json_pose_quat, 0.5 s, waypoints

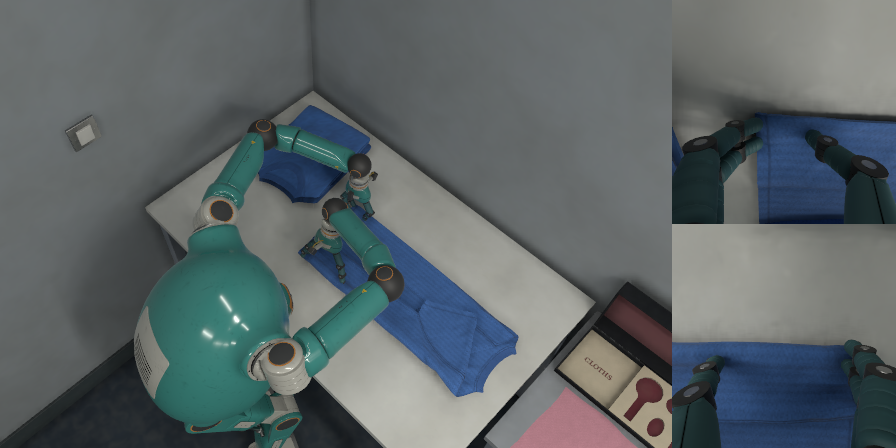R 347 125 33, -22 -10 -97, -39 92 -1, 126, tips 0 -75 145, 12 73 147, -12 72 147. L 536 265 21, 1 0 -100, 31 -95 0, 46, tips 0 32 146, 12 -31 147, -12 -31 147. Base. Camera -71 -822 1801, 24 50 -83, 90 -44 0
{"right": {"position": [0.347, 0.125, 0.033], "rotation": [0.117, 0.199, -0.973, 0.028], "gripper": 0.126, "thumb": [0.000, -0.075, 0.145], "index": [0.012, 0.073, 0.147], "middle": [-0.012, 0.072, 0.147]}, "left": {"position": [0.536, 0.265, 0.021], "rotation": [0.001, -0.987, -0.159, -0.003], "gripper": 0.046, "thumb": [0.000, 0.032, 0.146], "index": [0.012, -0.031, 0.147], "middle": [-0.012, -0.031, 0.147]}, "base": [0.000, 0.000, 0.000]}

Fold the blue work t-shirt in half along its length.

{"right": {"position": [0.347, 0.126, 0.041], "thumb": [0.000, -0.070, 0.145], "index": [0.012, 0.069, 0.147], "middle": [-0.012, 0.070, 0.147]}, "left": {"position": [0.536, 0.266, 0.018], "rotation": [-0.002, -0.987, -0.158, -0.002], "gripper": 0.047, "index": [0.012, -0.030, 0.147], "middle": [-0.012, -0.033, 0.148]}}
